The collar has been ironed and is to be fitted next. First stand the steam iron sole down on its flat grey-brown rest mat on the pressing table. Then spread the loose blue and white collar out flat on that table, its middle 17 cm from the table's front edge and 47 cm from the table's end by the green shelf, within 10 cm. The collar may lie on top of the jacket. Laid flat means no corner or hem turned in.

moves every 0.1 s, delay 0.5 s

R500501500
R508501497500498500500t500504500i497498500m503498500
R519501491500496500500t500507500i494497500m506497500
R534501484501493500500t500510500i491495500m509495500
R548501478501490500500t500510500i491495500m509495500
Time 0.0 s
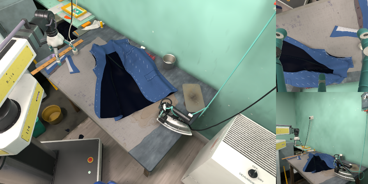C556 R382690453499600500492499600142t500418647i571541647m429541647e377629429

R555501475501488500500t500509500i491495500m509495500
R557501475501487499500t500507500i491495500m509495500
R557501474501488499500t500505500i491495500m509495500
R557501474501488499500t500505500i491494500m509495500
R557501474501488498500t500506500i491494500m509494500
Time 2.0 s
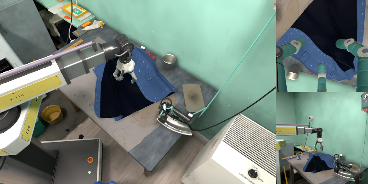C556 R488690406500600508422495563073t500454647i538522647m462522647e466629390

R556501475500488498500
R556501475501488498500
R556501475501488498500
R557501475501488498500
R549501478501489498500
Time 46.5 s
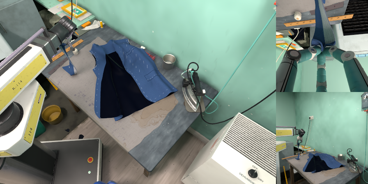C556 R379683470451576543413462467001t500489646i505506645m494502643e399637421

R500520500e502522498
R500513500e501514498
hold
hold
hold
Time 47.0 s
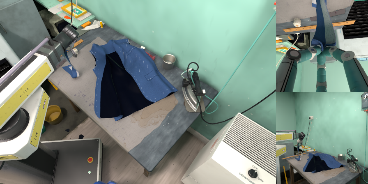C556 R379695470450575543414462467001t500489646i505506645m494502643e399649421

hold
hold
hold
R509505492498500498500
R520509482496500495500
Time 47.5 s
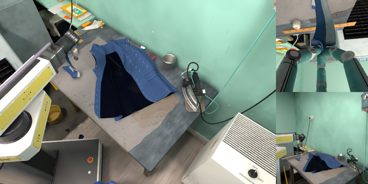C556 R379698470450574544414461467001t500489646i505506645m494502643e400653421

R531513473494500493500m506499497
R538515466493500491500
R542516463492500491500
R542515462491500491500
R542514463491500490500
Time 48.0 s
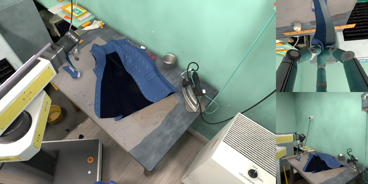C556 R383700466452577542413463468001t500489646i505506645m494502643e402653419

R541511464492500491500
R534508471494500494500
R524506479496500496500
R512504489
hold
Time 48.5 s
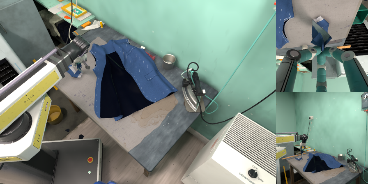C556 R406707447466589530408474472001t500489646i505506645m494502643e412653408

R501502500
hold
hold
hold
hold
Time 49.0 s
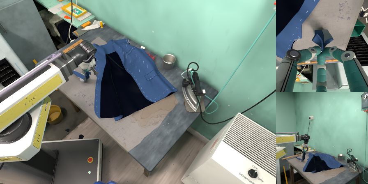C556 R417709437471593525406478473001t500489646i506506645m494502643e418653403

R500503500
R500507500e499506499
R500514500e499512499
R500521500e499518500
R500527500e498522501
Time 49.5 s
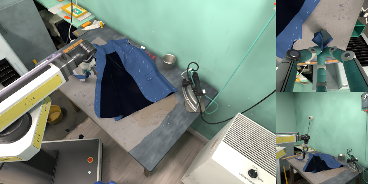C556 R417709437472593524406478474001t500489646i505506645m494502643e418653403

R500531500e496522502
R500530500e497522501
R500528500e499522500
R500529499e499522500
R500528499e499522500
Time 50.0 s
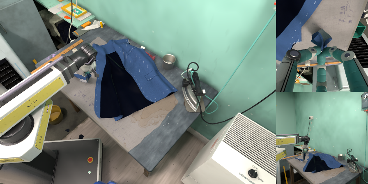C556 R417717437472593524406478474001t500489646i505506645m494502643e418660404

R500528500e499522500
R500528500e499522500
R500525500e500522499
R500519500e501518498
hold
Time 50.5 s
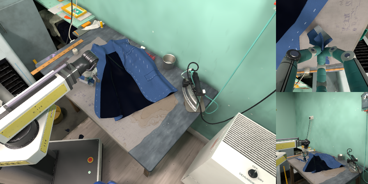C556 R417730437473593524406479474001t500489646i505506645m494502643e418673404

hold
hold
hold
hold
hold
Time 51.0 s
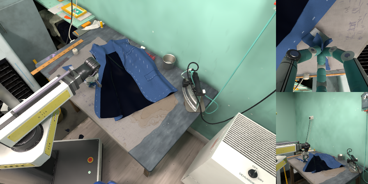C556 R417739437472593525406478474001t500489646i505506645m494502643e418683403

hold
hold
hold
R506503494499500498500
R513505488497500497500
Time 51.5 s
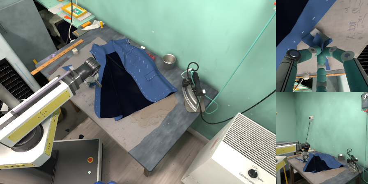C556 R417739437472593525406478474001t500489646i505506645m494502643e418682403

R521506481496500495500
R527507477494500493500
R529507474493500492500
R529507475493500492500
R529506474492500491500
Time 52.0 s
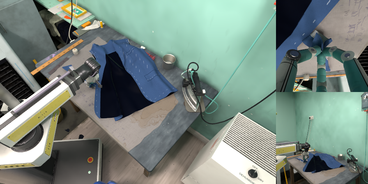C556 R420740434474594523406480474001t500489646i505506645m494502643e419683402

R528506475491500490500
R523504480491500490500m504499498
R516503487492500491500
R508502493495500494500
hold
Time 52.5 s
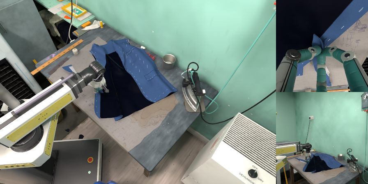C556 R435743421487599511403490476000t500489646i505506645m495501643e425683397

R500501500
hold
hold
hold
R500505500e500503500
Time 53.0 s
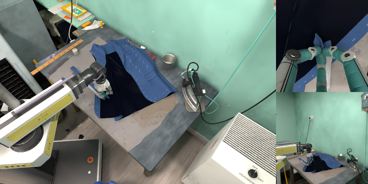C556 R443744414500600500403500476000t500489646i505506645m496501642e425683397

R500511500e500510500
R500518500e500516500
R500519500e500518500
R500514500e500512500
hold
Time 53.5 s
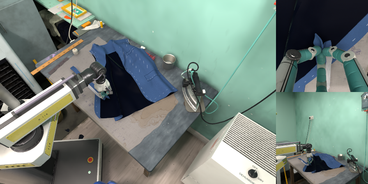C556 R443744414500600500403500476000t500489646i505506645m496501642e425683397

hold
hold
hold
hold
hold
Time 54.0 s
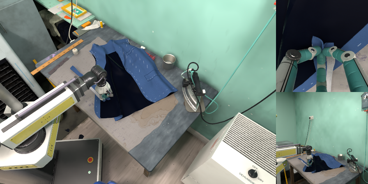C556 R443751414500600500403500476000t500489646i505506645m496501642e425690397

hold
hold
hold
hold
hold
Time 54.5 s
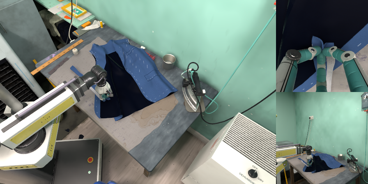C556 R443751414500600500403500476000t500489646i505506645m496501642e425690397

hold
hold
hold
hold
hold
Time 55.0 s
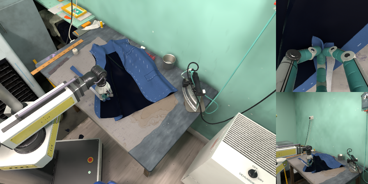C556 R443751414500600500403500476000t500489646i505506645m496501642e425690397

hold
hold
hold
hold
hold
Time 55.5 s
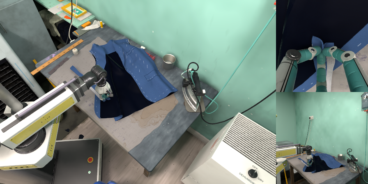C556 R443751414500600500403500476000t500489646i505506645m496501642e425690397

hold
hold
hold
hold
hold
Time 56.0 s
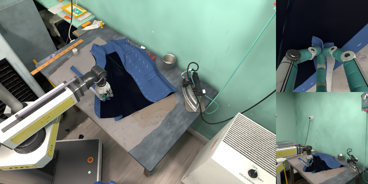C556 R443751414500600500403500476000t500489646i505506645m496501642e425690397

hold
hold
hold
hold
hold
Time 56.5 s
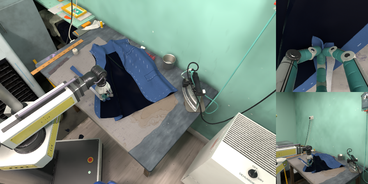C556 R443751414500600500403500476000t500489646i505506645m496501642e425690397

hold
hold
hold
hold
hold
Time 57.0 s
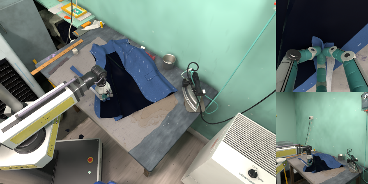C556 R443751414500600500403500476000t500489646i505506645m496501642e425690397

R500500500
R500497500
R500493500e500492500
R500489500e500487500
R500484500e500483500
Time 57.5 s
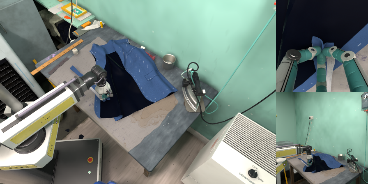C556 R443751414500600500403500476000t500489646i505506645m496501642e425690397

R500480500e500480500
R500476499e500478500
R500473499e500478500
R500473500e500478500
R500473500e500478501
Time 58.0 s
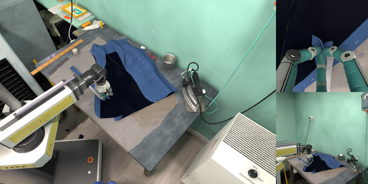C556 R443745414500600500403500476000t500489646i505506645m496501642e425684397

R500472500e500478500
R500473500e500478500
R500473500e500478500
R500473500e500478500
R500473500e500478500
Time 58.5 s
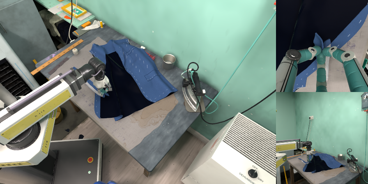C556 R443733414500600500403500476000t500489646i505506645m496501642e425672397

R500473500e500478500
R500473500e500478500
R500473500e500478500
R500473500e500478500
R500474500e500478500
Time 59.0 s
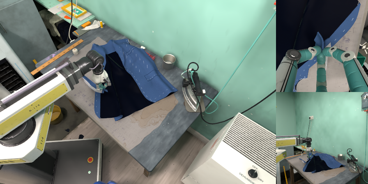C556 R443720414500600500403500476000t500489646i505506645m496501642e425659397

R500473500e500478500
R500473500e500478500
R500473500e500478500
R500472500e500478500
R500473500e500478500
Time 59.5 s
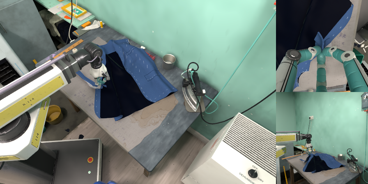C556 R443708414500600500403500476000t500489646i505506645m496501642e425647397

R500473499e500478500
R500473499e500478500
R500474500e500478500
R500477500e500478500
R500482500e500481500
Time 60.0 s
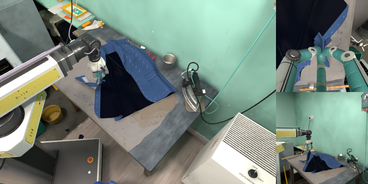C556 R443695414500600500403500476000t500489646i505506645m496500642e425634397

R500489500e500488500
R500496500e500495500
hold
hold
hold
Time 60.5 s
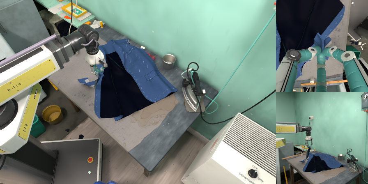C556 R443683414500600500403500476000t500489646i505506645m496500642e425622397

hold
hold
hold
R495501505503500503500
R489501510506500507500
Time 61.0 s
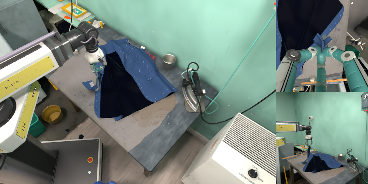C556 R443682414500600500403500476000t500489646i505506645m496500642e425621397

R481499517510500511500
R473495524514500515500
R465489530517500520500
R460482535519500522500
R458476537520500523500
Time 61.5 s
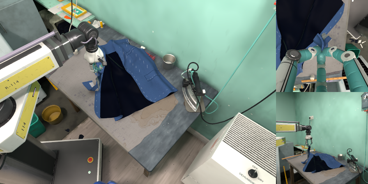C556 R441682416495600504403496476000t500489646i505506645m496500642e426621397

R457471538519500522500
R456468538518500520500
R456466538517500519500
R456467538515500517500
R456469539513500515500
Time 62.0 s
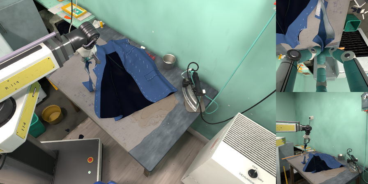C556 R421673434462586534409471471000t500490646i505506645m496500642e426621396

R456473539511500512500
R456477539509500510500
R458483537506500507500
R461489534504500505500
R465494530
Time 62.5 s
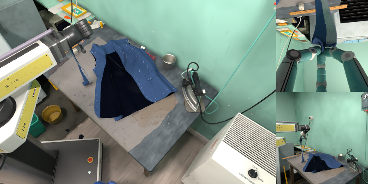C556 R396655455438556554422453460000t500490646i505506645m496500642e418621403

R468498527502501502500
R473500524
R477501521
R482501517
R485501513
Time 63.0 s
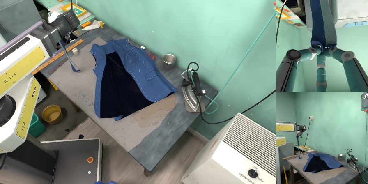C556 R374647474432543559428448455000t500490646i505506645m496500642e404621417

R489501509
R493501506
R496501503
hold
hold
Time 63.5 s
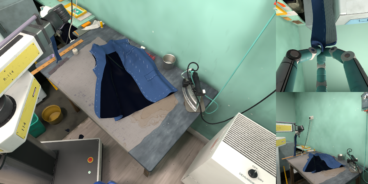C556 R363647485432542560428448455000t500490646i505506645m496500642e395621425

hold
hold
hold
hold
hold
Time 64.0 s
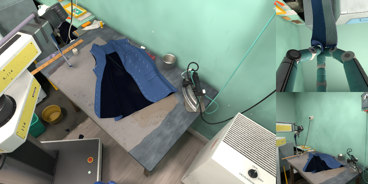C556 R360646487432542560428448455000t500490646i505506645m496500642e393621427

hold
hold
hold
hold
hold
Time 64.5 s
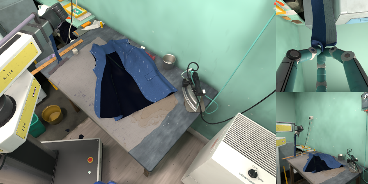C556 R360646487432542560428448455000t500490646i505506645m496500642e393621427

hold
hold
hold
hold
hold
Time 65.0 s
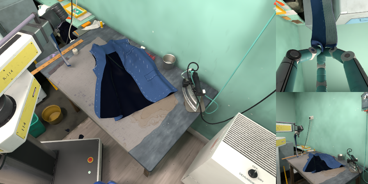C556 R360646487432542560428448455000t500490646i505506645m496500642e393621427

hold
hold
hold
hold
hold
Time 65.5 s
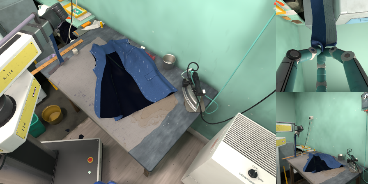C556 R360646487432542560428448455000t500490646i505506645m496500642e393621427

hold
hold
hold
hold
hold
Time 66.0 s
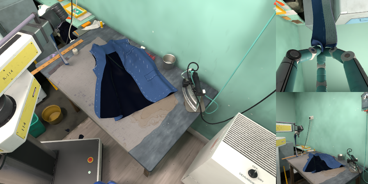C556 R360646487432542560428448455000t500490646i505506645m496500642e393621427

hold
hold
hold
hold
hold
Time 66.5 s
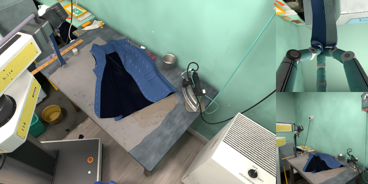C556 R360646487432542560428448455000t500490646i505506645m496500642e393621427

hold
hold
hold
hold
hold
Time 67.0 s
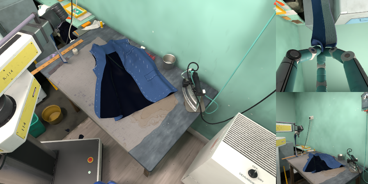C556 R360646487432542560428448455000t500490646i505506645m496500642e393621427

hold
hold
hold
hold
hold
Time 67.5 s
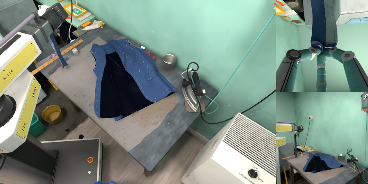C556 R360646487432542560428448455000t500490646i505506645m496500642e393621427

hold
hold
hold
hold
hold
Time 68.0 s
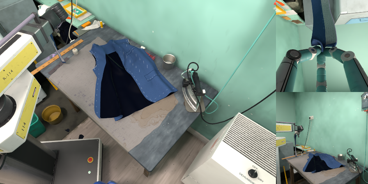C556 R360646487432542560428448455000t500490646i505506645m496500642e393621427

hold
hold
hold
hold
hold
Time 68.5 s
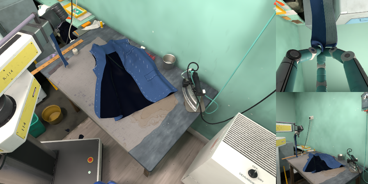C556 R360646487432542560428448455000t500490646i505506645m496500642e393621427

hold
hold
hold
hold
hold
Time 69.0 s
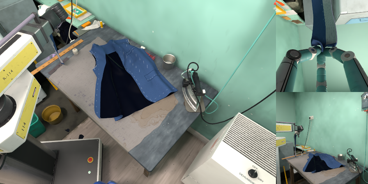C556 R360646487432542560428448455000t500490646i505506645m496500642e393621427

hold
hold
hold
hold
hold
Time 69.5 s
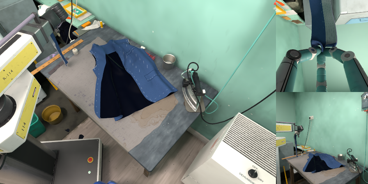C556 R360646487432542560428448455000t500490646i505506645m496500642e393621427

hold
hold
hold
hold
hold
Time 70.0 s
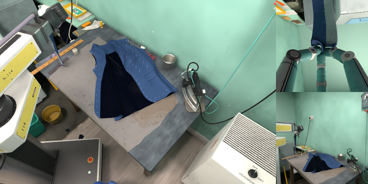C556 R360646487432542560428448455000t500490646i505506645m496500642e393621427

hold
hold
hold
hold
hold
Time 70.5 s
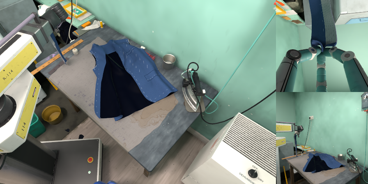C556 R360646487432542560428448455000t500490646i505506645m496500642e393621427

hold
hold
hold
hold
hold
